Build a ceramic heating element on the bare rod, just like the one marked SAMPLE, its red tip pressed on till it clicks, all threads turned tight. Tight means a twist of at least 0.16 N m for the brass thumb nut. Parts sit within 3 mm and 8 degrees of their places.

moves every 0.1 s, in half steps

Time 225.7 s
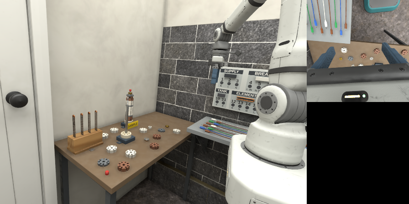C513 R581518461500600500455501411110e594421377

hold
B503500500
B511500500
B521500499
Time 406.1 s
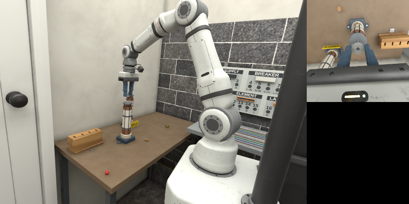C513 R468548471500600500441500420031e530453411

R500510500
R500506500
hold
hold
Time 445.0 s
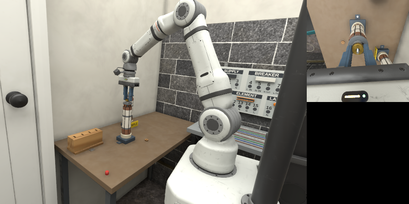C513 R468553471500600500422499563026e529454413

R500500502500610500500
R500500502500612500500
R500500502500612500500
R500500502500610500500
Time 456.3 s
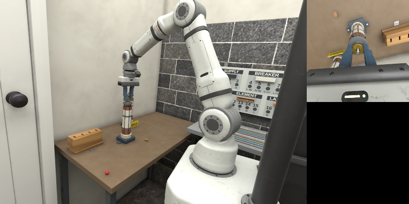C513 R468554471500600500420500440025e528454413

R500500502500578500500
R500500500500490500500
hold
hold
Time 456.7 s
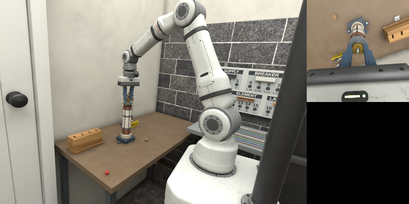C513 R468554471500600500418500443025e528454413

hold
hold
R500500500500518500500
R500500500500538500500
R500500500500546500500
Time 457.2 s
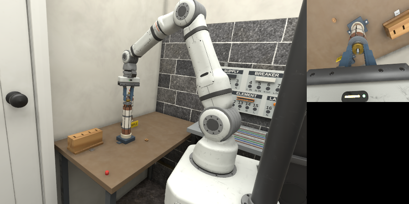C513 R468554471500600500410500457026e528454413

R500500500500546500500
R500500500500532500500
hold
hold
R500498500500504500510
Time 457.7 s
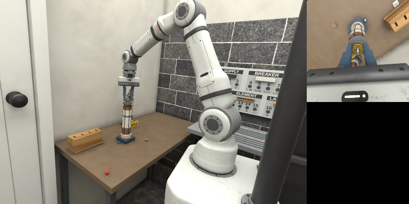C513 R468554471500600501404500472026e528454413

hold
R502496500
R502494500
R500482500
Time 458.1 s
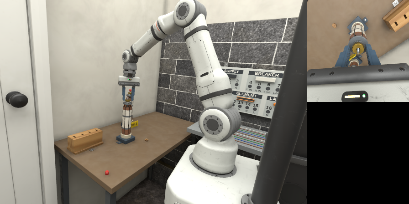C513 R468553471500600501404500474036e529454412

R499470496
R498478472
R496498446
R495530426
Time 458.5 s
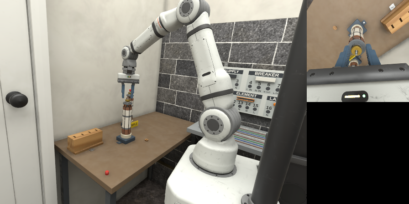C513 R468549465500600501403500474036e531452408

R494556418
R494568414
R493570412
R495570412
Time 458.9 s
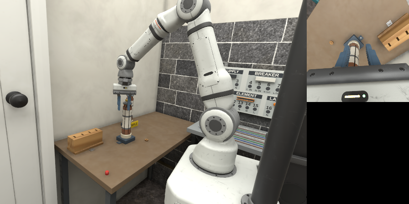C513 R466563447500600501403500474036e529451403

R496570414
R494570414
R494568414
R496568414
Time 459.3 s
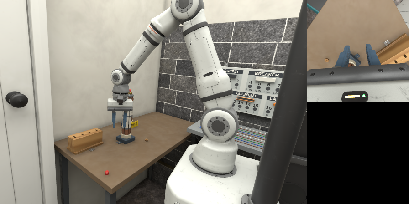C513 R465578428500600501403500474036e523453400

R496570414498500500500
R493570412
R493570412
R494568414
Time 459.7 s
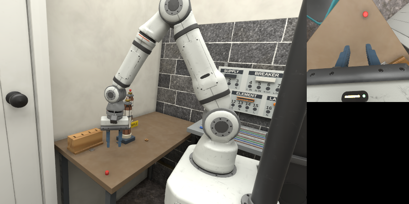C513 R463594409500600500403500474036e512457395

R494564420
R495550438
R498534458
R499516480
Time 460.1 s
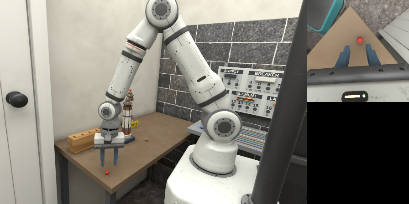C513 R462605395500600500403500474036e503463389

R499504494
hold
hold
hold
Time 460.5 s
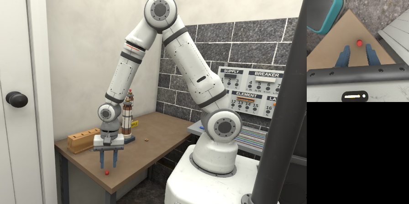C513 R462606394499600500403499474036e502463389

R498510498500500498494
R495522495
R493528495
R496526499
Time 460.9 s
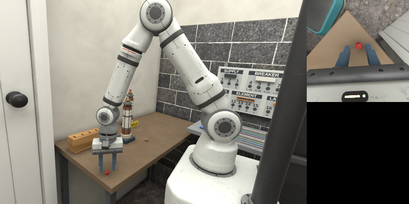C513 R461610393501600500403501474036e498466389

R498520500
R500514500502502500500
hold
R500500500500500500500
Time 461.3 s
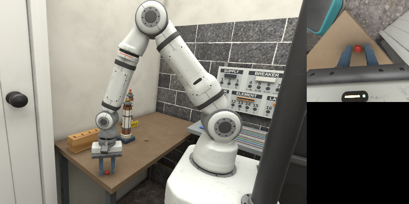C513 R461613393501600500403501475030e496468389

hold
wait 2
R502500500
hold
R500500500
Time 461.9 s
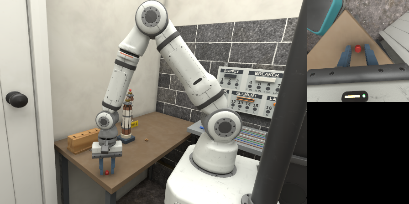C513 R461613393501600500403501474030e496468389

hold
R500500500500500500470
hold
hold
hold
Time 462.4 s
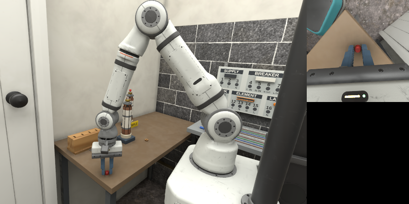C513 R461613393501600500403501474014e496468389

hold
hold
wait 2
R500482500
R500458502
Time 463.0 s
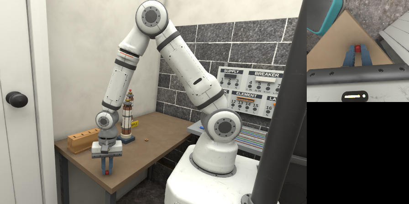C513 R461612393501600500403501474014e497467389

R501428508
R500406514
R501396524
R503398532
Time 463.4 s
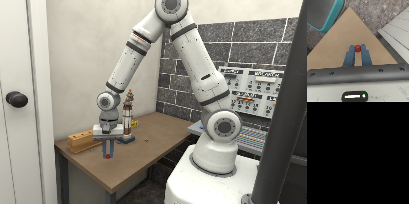C513 R461593397500600500403500474014e512457389

R502402544
R504406554
R504412566500500500500
R505420574
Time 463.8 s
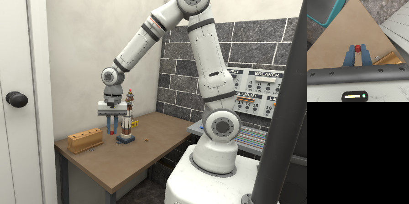C513 R462572408500600500403500474014e528450391

R506430582
R505438588
R506444594
R506450596
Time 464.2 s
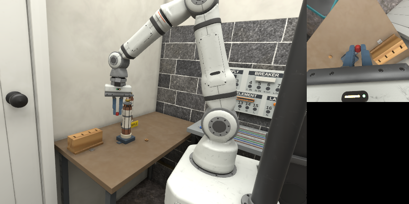C513 R463558427500600500403500474014e534448394

R506454598
R504456600
R505462602
R507468604
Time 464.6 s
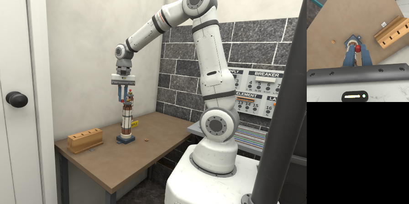C513 R465548449500600500403500475014e533450401

R507476604
R507482602
R506490580
R503496552
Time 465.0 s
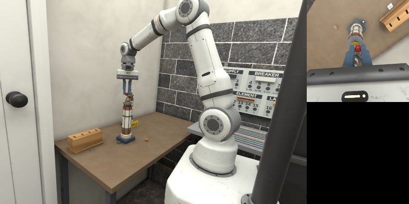C513 R466544470501600500403501475014e530453410

R501498524
hold
hold
hold
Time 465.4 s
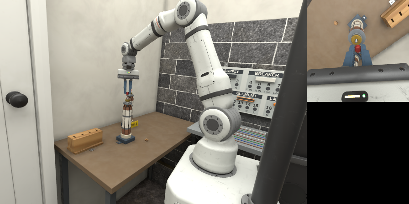C513 R467544473501600500403501475014e529454412

R505504493500500502500
R510508488498500502500
R508508489
R503508495
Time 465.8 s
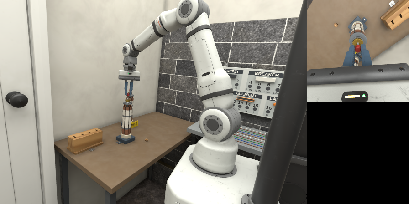C513 R468546471500600500403499475014e530453411

R502510498
R502510500
R500506500
R500504500
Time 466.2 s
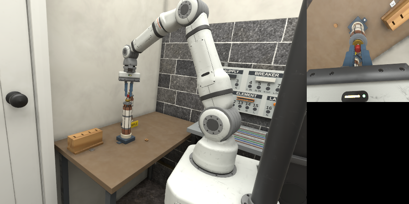C513 R468547471500600500403500475014e530453411

R500504500
hold
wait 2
R500502500
R500504500
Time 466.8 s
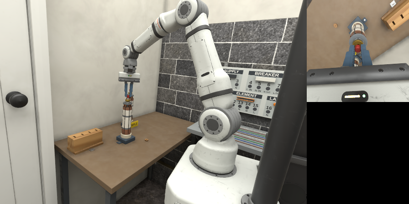C513 R468548471500600500403500475014e530453411

R500508500
R500508500
R500512500
R500514500
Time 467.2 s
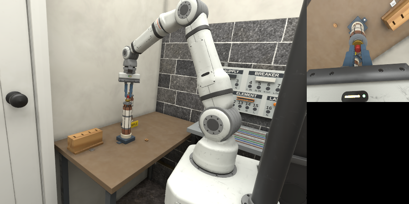C513 R468549471499600500403499475014e530453412

hold
hold
R502508498
R502504498
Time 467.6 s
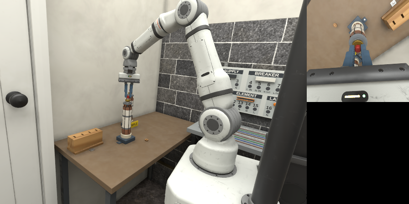C513 R468549471499600500403499475014e530453411

R502500498
R502496498
R502494498
hold
hold
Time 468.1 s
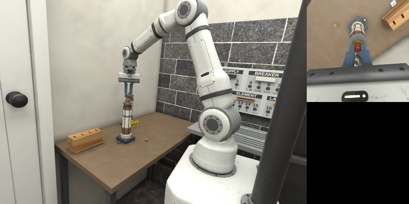C513 R468549471500600500403500475014e530453411

R502498500500500500500
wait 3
R500500500
hold
hold
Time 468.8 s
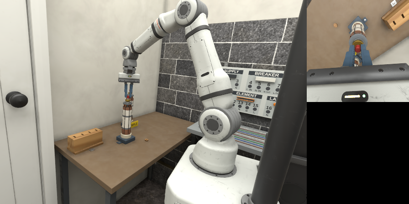C513 R468549471500600500403500475014e530453412

hold
R500500500500500500522
hold
hold
hold
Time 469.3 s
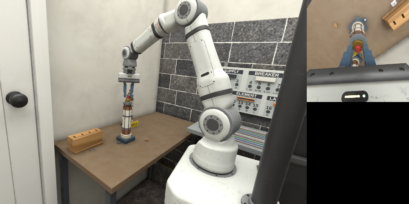C513 R468549471500600500403500475028e530454412

hold
hold
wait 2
R502496500
R502482498
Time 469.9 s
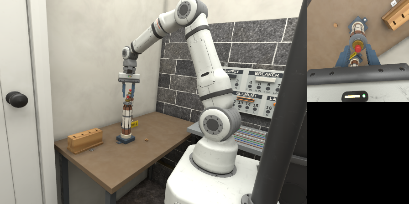C513 R468549471500600500403500475036e530453411

R505466493
R523456478
R541452462
R555454448
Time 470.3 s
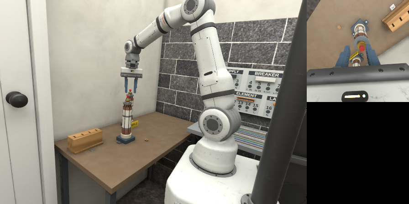C513 R473540467500600500403500475036e536450405

R560462441
R560468441498500500500
R557470447
R543478461
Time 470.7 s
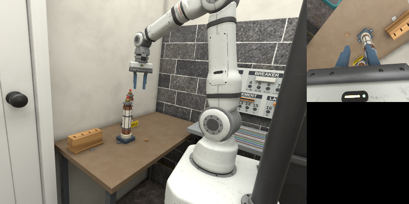C513 R485532454499600500403499475036e549445393

R527486476
R511494490
hold
hold
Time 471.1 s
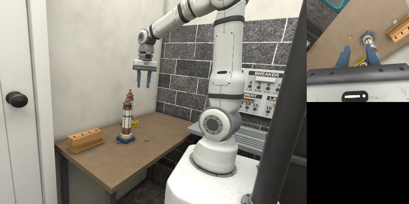C513 R489531451500600500403500475036e553444389

hold
hold
hold
hold
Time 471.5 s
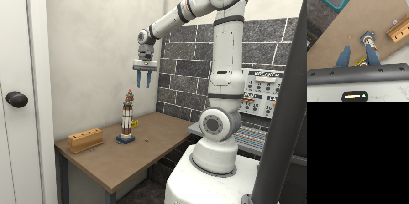C513 R489531451500600500403500475036e553444389

hold
hold
hold
hold
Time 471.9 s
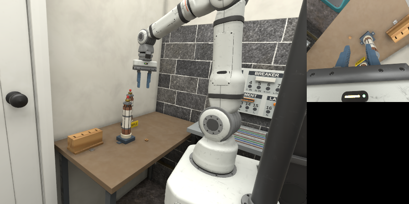C513 R489531451500600500403500475036e553444389

done
